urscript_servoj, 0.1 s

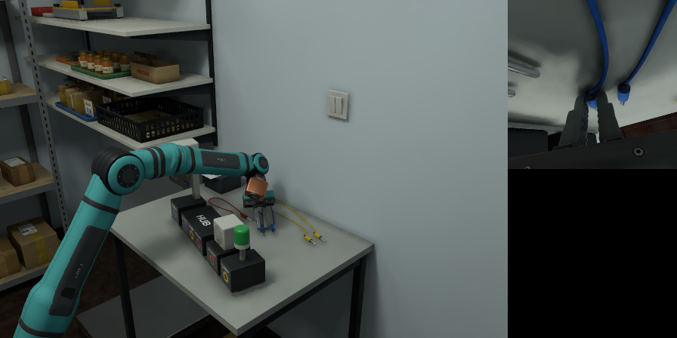R joints 9 30 79 -33 96 129, 822 -244 18, -45 -48 -75, 72 -69 0, 13. Base. Camera -305 -1092 816, 73 57 -38, 61 -79 -2
servoj([0.1583, 0.5260, 1.3831, -0.5752, 1.6687, 2.2502])
rq_move(226)
set_base([0.000, 0.000, 0.0000])

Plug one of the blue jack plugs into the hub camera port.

servoj([0.1638, 0.5128, 1.3824, -0.5758, 1.6671, 2.2327])
rq_move(255)
